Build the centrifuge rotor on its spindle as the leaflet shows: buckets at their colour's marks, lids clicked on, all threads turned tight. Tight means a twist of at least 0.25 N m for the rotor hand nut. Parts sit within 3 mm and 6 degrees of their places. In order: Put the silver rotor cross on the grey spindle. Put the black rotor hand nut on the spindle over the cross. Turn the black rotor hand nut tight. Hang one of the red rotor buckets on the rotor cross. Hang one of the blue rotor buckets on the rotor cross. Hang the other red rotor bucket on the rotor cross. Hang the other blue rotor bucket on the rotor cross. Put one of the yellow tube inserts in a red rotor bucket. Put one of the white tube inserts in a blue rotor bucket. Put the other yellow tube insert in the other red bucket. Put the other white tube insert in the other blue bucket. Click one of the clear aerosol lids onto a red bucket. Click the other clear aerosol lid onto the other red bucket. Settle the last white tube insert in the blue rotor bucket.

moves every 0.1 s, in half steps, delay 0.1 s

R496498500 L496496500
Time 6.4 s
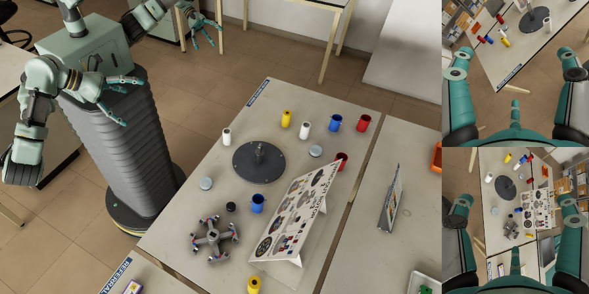C550 R423654438575563520546471416142t500418647i571541647m429541647e357663378 L481703596555553436422505437142t500582647i571459647m429459647e476623593

B502502495
B509506481
B518512463
B525516448
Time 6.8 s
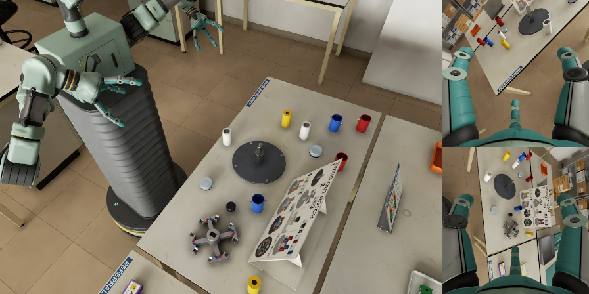C550 R421654436576563517543471414142t500418647i571541647m429541647e356663378 L485703592553552433420505440142t500582647i571459647m429459647e480623591

B529519439
B530520437
B528518441
L492496503 B523515451
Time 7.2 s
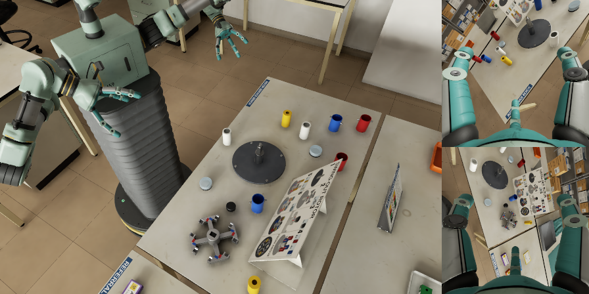C550 R423655424577563503527471408142t500418647i571541647m429541647e346663380 L514703566540553425411505456142t500582647i571459647m429459647e505623567

B516510466
B507505483
B504504488
B508510477
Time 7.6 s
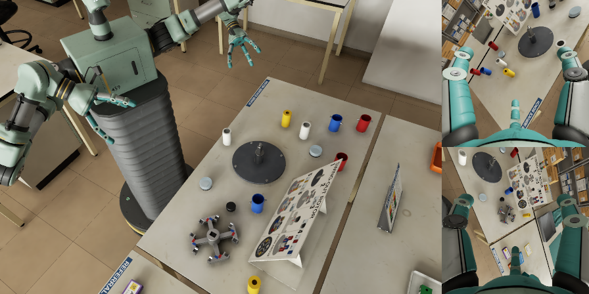C550 R421655419578563496519471406142t500418647i571541647m429541647e339662381 L524703552533553422407505464142t500582647i571459647m429459647e518623552

B514518459
B520525445
B523528438
B524528437
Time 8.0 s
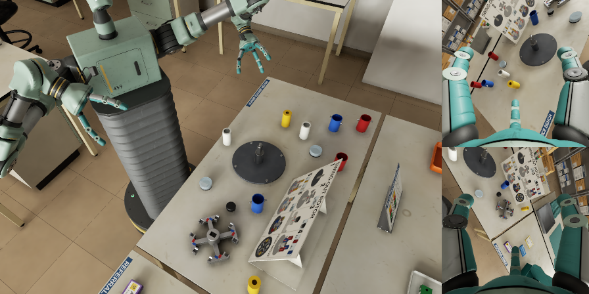C550 R418654414576563484504471404142t500418647i571541647m429541647e333663389 L540703530521553418402505478142t500582647i571459647m429459647e535624529

B521525443
B516520455
B510512472
hold
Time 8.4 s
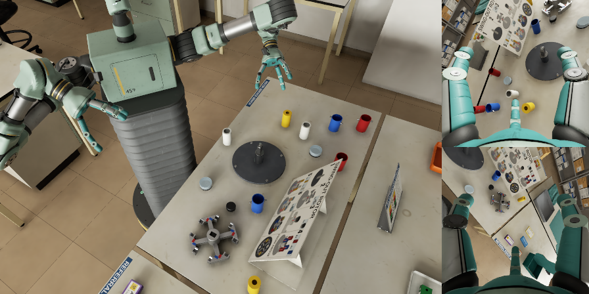C550 R417655408573563475492471405142t500418647i571541647m429541647e328663396 L554704508509553416400504492142t500582647i571459647m429459647e546623510

hold
hold
hold
hold
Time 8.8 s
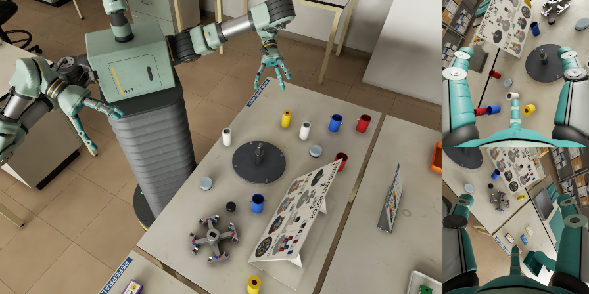C550 R414654410573563474491471405142t500418647i571541647m429541647e327663397 L552703508509553416400505492142t500582647i571459647m429459647e547623508

hold
hold
hold
hold
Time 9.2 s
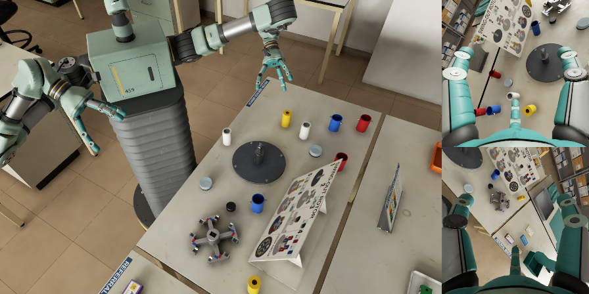C550 R416655409573563474491471405142t500418647i571541647m429541647e328663396 L553703507509553416400505492142t500582647i571459647m429459647e548623507

hold
hold
hold
L502492502510506497500t500498500i498501500m502501500
